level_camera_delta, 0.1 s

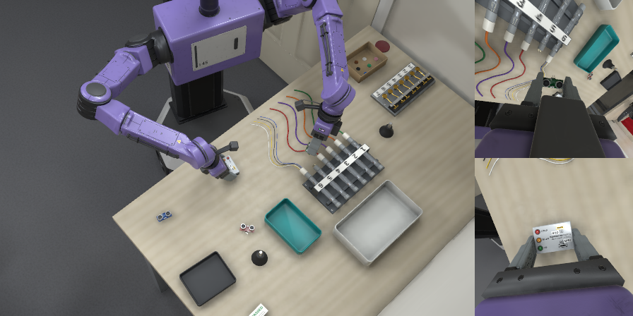R 9 1561 782, 40 89 23, 49 0 -87, 69. L 276 1419 788, -18 95 -27, -38 -32 -87, 41. Base. Camera 1580, 3 89 46, 100 -3 0

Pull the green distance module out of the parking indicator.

R501501500500500500490 L548507489494514477490 B500500500
